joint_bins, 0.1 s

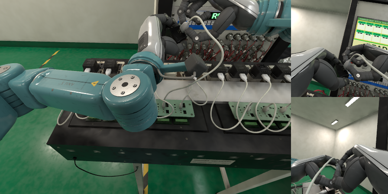R joints 94 54 -64 108 131 -29 -6, 534 -60 191, -9 83 -56, 63 48 61, 4, tips 18 33 107, 19 59 108, 7 45 62. L joints 93 16 -80 127 -10 -95 132, 550 -57 168, 68 -66 -31, -71 -50 -49, 30, tips 16 -24 124, 21 -68 125, 4 -70 125. Torso joints 160. Camera 214 3 325, 66 3 -75, 4 -100 0

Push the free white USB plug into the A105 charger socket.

128 128 128 128 128 128 128 0 127 125 130 127 131 130 128 128 128 128 128 128 128 128 128 128 41 128 128 128 128 128 128 128 128 128 128
